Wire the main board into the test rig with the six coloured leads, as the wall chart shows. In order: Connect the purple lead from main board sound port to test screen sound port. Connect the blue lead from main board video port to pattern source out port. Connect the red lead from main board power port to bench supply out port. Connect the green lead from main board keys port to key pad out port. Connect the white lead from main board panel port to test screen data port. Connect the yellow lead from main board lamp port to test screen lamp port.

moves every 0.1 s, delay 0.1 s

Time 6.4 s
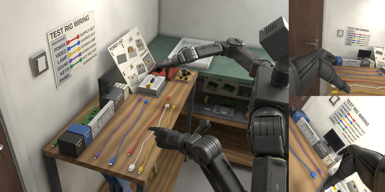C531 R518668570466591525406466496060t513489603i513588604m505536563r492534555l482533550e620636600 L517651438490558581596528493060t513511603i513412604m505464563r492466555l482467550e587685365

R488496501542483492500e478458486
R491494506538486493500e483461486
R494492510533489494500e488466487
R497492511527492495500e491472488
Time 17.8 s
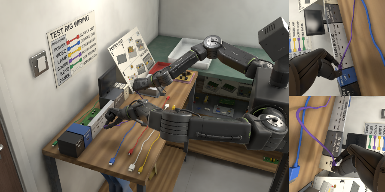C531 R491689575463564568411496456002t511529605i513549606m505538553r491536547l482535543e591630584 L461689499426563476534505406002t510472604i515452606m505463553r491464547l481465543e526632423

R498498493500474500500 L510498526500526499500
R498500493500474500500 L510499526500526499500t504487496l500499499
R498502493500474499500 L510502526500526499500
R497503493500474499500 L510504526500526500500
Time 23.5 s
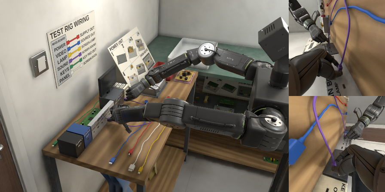C531 R479702571428565526463497407002t512528605i513549606m505537553r491536548l482535543e583638577 L460702526431566529463502407002t512472604i514452605m505463553r491464547l481466543e528637447

R494499502 L494499502498500501500t502485495i502514494l500499499
R493499502502500499500t502516495i502485494m500501499r500500499 L493500502t502483494i502517493
Rt503518493i503483492 Lt503480493i503519492
Rt503520492i504481491 Lt503478491i504521490
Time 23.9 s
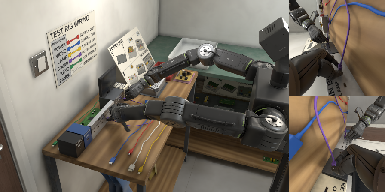C531 R477702572429565528463499407002t512529605i513549606m505538553r492536547l482535543e581638575 L459702527430566528462500407002t512472604i513452605m505463553r491464547l481465543e529638450

Rt503523491i504479490 Lt503476490i505523489
Rt502525489i504477489 Lt503475489i505524488
Rt503526488i505476488
Lm500499499
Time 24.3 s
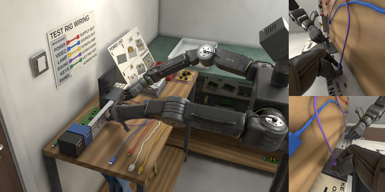C531 R477702572429565528463499407002t513529605i514548605m505538553r492536547l482535543e581639574 L459701527430566528462499407001t513471604i513452605m505463553r491464547l481465542e529638450

R498500501
R497500501t503525489 L496500500
R495500502 L495500500
R494500502 L493500501
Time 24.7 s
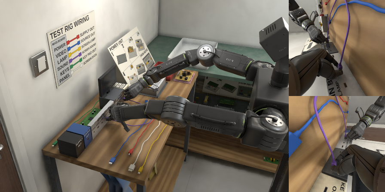C531 R477702572429565528463499407002t513529604i513549605m505538553r492536547l482535543e581639574 L459701527430566528462499407002t513471604i513452605m505462552r491464547l481465542e529638450

R493500503t502524489 L492500502t502476490
R492501504e496511495 L491500502e502512508
R492501504e498510496 L492500501e501513506
Re497511497 L493500501e501511504
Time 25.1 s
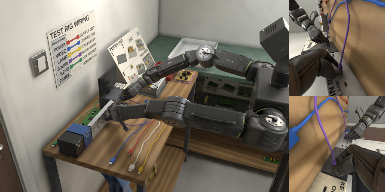C531 R475702572429565527463499407002t515529604i513548605m505538553r492536547l482535543e579641573 L457701527431566528462499407002t515471604i514452605m505462552r491464547l481465542e529640452

Rt499524490i504477489 L493501500t500476490i504523489e500510504
R498501502 L496501499e499505497
R501501500 L500501497
R504501499 L503501496
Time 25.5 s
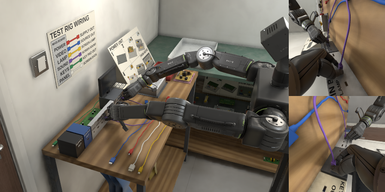C531 R475701572429565528463499407002t515529604i515548605m505538553r492536547l482535543e580641573 L457701527430566528462499407002t515471604i514452605m505462552r491464547l481465542e529641451

R505501498e507500509 L504501497
L504500497
hold
hold
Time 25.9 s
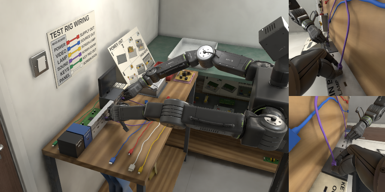C531 R476702572429565528463499407002t512529604i514549606m505538553r492536547l482535543e581641576 L458702527430566527463499407001t513470604i514451606m505462552r491464547l481465542e528640449

hold
hold
Rt503518493i502481492 Lt503483494i503519492
Rt501506498i500493498 Lt501494498i501507498
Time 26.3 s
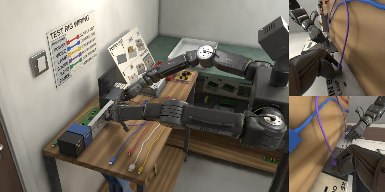C531 R476702572429565528463499407001t511530604i515549606m505538553r492536547l482535543e582641576 L458702527430566527463499407001t512470604i514451606m505462552r491464547l481465542e528639448

R501499499t500499500i499500500 L501499499t500501500i501500500
Rt500498500i498501499 Lt500501500i500499500
Rt501498500i500502499 Lt500502500i500498500
Rt501498500i500502500 Lt500502500i500498500
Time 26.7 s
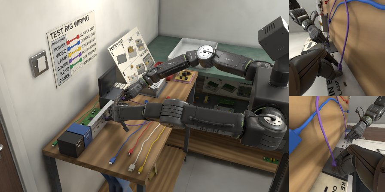C531 R476702572429565528463499407004t510528604i514551606m505538553r492536547l482535543e582641576 L458702527430566527463499407004t512472604i514449606m505462552r491464547l481465542e528639448

Rt501495500i500505500m500499501r500499501l500499501 Lt501505500i500495500m500500501r500501501l500500501
Rt501495500i499504500m500499505r500498503 Li500495499m500503503r500500503l501502502
Rm500498506r500499505l501498503 Li499497499m500501503r500502505l501502505
Rt501499500i499501500m500499506l501499505 Lm500501507r500501503l501501503
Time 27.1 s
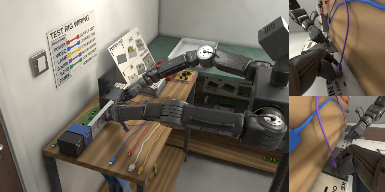C531 R476702572429565528463499407011t511523604i514555605m505537555r492534549l482534544e582641576 L458702527430566527463499407010t512477604i513444606m505463554r491464549l482466544e528639448

Rm500500502r500500502 Lm500499506r500502503l500500502e500505501
Rm500500502r500500502l500500503 Lm500500504r500501503l501501502
Rm500500502 Lm500500502l501501503
R501498499r500500502l500500501 L501499499m500500502
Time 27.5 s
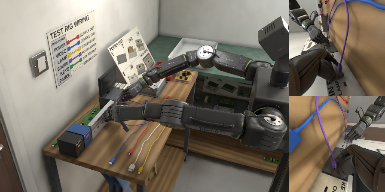C531 R476702572429565528463499407011t512523604i513556606m506536560r492534553l482533549e582641576 L458702527430566527463499407011t512477604i513443605m505463560r491467553l482467548e528640448

Rm500500502r500500502 L501498499r500500502e499506502
R501495499 L501495499l500500501e500503500
R501491499 L501491498e499501498
R502482499 L502482497e499492496
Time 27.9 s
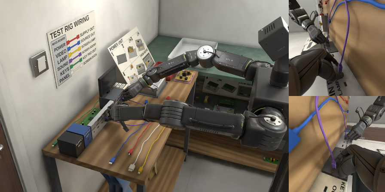C531 R476701572429565528463499407011t512523604i513556606m506536562r492534555l482533549e582640576 L458701527430566527463499407011t512477604i513443605m505463562r491467555l482467550e528640447

R504474499500502500500t501497500i500503500 L503474495500498500500t500504500i500497500e499483493
R508470499500506501500t500496500i499504500 L505471490500493500500i500496500
R512472499500511501500t500496500 L506473482500486501500i500497500
R517478500500515501500i500502500 L508479475501481501500
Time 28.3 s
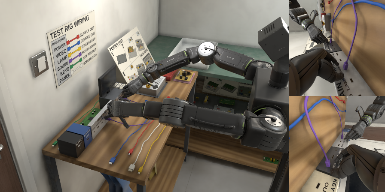C531 R477694572430565530460499408015t512520604i513559606m506536562r492534555l482533550e584633578 L458694525429566525466499406016t512481604i513441605m505463562r491467556l482467550e528632443

R519483500499518501500 L508484470501477501500
R521488500499519501500 L508488467501475501500
R520491500499520501500 L507491466501474501500
R520493501500520501500 L507493466501474501500e507476493
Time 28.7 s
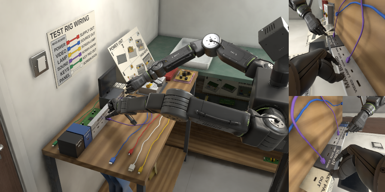C531 R482689573435564541446498416017t512518604i513560606m506536562r492534555l482533550e588626580 L460689517425565511486500401017t512481604i513440605m505463562r491467556l482467550e529623439

R519494501500520501500 L506495466501474501500e505483492
R517496501500520501500e504492501 L505497467501473500500e501493489
R515497502500520501500e503499502 L503498467501473500500e499500487
R512498504500520500500e501505503 L502499468501473500500e496508486
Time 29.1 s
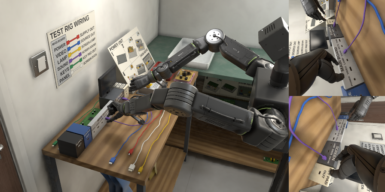C531 R488687574446564555427496432017t512518604i513560606m506536562r492534555l482533550e592621581 L462687505424564488518502402017t512481604i513440605m505463562r491467556l482467550e531616434

R511499505500520500500e500509503 L500500469500474501500e494514486
R508500505500520500500e497513502 L499501470500474501500e493519487
R506501505500520501500e495516501 L497501470500474501500e492524488
R504502507500520501500e493518499 L495502471501474501500e492527490
